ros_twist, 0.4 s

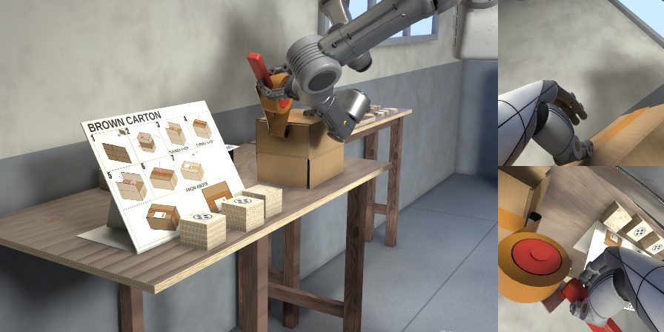R 586 125 318, 98 -19 0, 7 35 -93, 18, tips 16 35 134, 23 72 136, 6 65 135, -12 64 130. L 556 -140 220, 66 -48 -57, -47 33 -82, 35, tips 15 -27 133, 25 -79 135, 6 -78 135, -11 -80 131. Base. Camera 52 1675 485, 34 -91 -24, -94 -35 0

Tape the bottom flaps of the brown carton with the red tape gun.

right_twist: {linear: {x: 0.000, y: 0.001, z: -0.026}, angular: {x: -0.01, y: 0.02, z: 0.00}}
right_gripper: {position: 0.002}
right_thumb: {thumb_x: -0.002, thumb_y: -0.001, thumb_z: 0.002}
right_index: {index_x: 0.000, index_y: 0.000, index_z: 0.000}
right_middle: {middle_x: 0.000, middle_y: 0.000, middle_z: 0.000}
right_ring: {ring_x: 0.001, ring_y: -0.003, ring_z: 0.000}
left_twist: {linear: {x: 0.000, y: 0.000, z: 0.000}, angular: {x: 0.00, y: 0.00, z: 0.00}}
left_gripper: {position: 0.061}
left_thumb: {thumb_x: 0.000, thumb_y: 0.008, thumb_z: 0.000}
left_index: {index_x: 0.000, index_y: 0.000, index_z: 0.000}
left_middle: {middle_x: 0.000, middle_y: 0.000, middle_z: 0.000}
left_ring: {ring_x: 0.000, ring_y: 0.000, ring_z: 0.000}
cmd_vel: {linear: {x: 0.000, y: 0.000}, angular: {z: 0.000}}
